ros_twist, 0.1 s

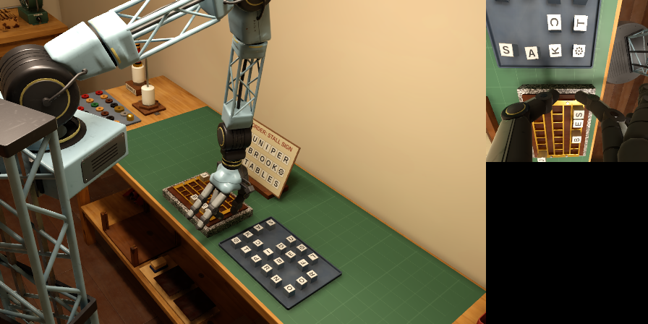R 521 -205 82, -3 2 -100, -89 45 4, 28, tips 0 -27 176, 30 124 157, 0 25 179, -30 123 159. Camera -579 -743 1094, 76 34 -56, 44 -90 5

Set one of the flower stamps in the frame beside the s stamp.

twist: {linear: {x: -0.146, y: -0.159, z: -0.053}, angular: {x: 0.01, y: 0.00, z: -0.02}}
gripper: {position: 0.029}
thumb: {thumb_x: 0.000, thumb_y: 0.000, thumb_z: 0.000}
index: {index_x: 0.000, index_y: 0.000, index_z: 0.000}
middle: {middle_x: 0.000, middle_y: 0.000, middle_z: 0.000}
ring: {ring_x: 0.000, ring_y: 0.000, ring_z: 0.000}
